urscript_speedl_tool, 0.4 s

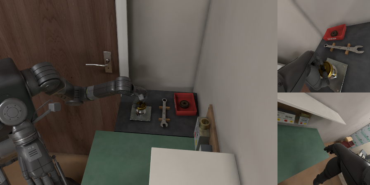R -253 681 380, 0 100 0, 57 0 -82, 96, tips 15 -12 123, 21 106 124, 4 106 125, -13 107 122, -28 104 102. L 13 986 977, 1 100 -1, -69 0 -73, 15, tips 17 -26 106, 17 -68 108, 7 -44 74, -10 -40 66, -21 -39 60. Base. Camera 1059, 0 68 74, 100 0 0

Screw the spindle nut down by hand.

speedl(in_tool([0.000, 0.001, 0.001, 0.00, 0.00, 0.00]), a=5) # right
rq_move(0) # right
set_thumb([0.000, 0.000, 0.000]) # right
set_index([0.000, 0.000, 0.000]) # right
set_middle([0.000, 0.000, 0.000]) # right
set_ring([0.000, 0.000, 0.000]) # right
set_little([0.000, 0.000, 0.000]) # right
speedl(in_tool([-0.001, 0.000, -0.001, -0.01, 0.00, -1.23]), a=5) # left
rq_move(236) # left
set_thumb([0.002, -0.011, 0.000]) # left
set_index([0.002, 0.011, -0.001]) # left
set_middle([0.000, 0.000, 0.000]) # left
set_ring([0.000, 0.000, 0.000]) # left
set_little([0.000, 0.000, 0.000]) # left
set_base([0.000, 0.000, 0.000])
